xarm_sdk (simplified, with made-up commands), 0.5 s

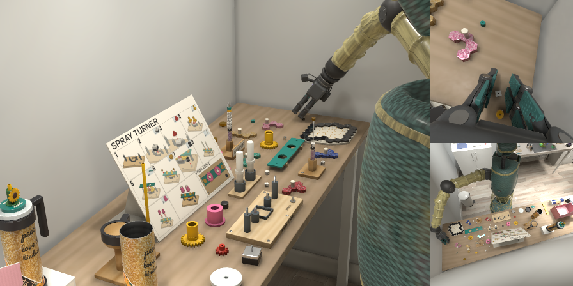R 1001 -464 41, 48 30 -82, 52 -85 0, 27. Base. Camera -673 1050 926, 76 -50 -41, -56 -83 -3
arm.set_servo_cartesian([1001.2, -463.9, 40.8, -179.7, -34.8, 31.4])
arm.set_gripper_position(208)
base.move(0.0, 0.0, 0.0)

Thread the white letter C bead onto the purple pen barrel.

arm.set_servo_cartesian([1002.1, -463.1, 27.7, -179.7, -34.8, 31.4])
base.move(-0.1, 0.0, 0.0)
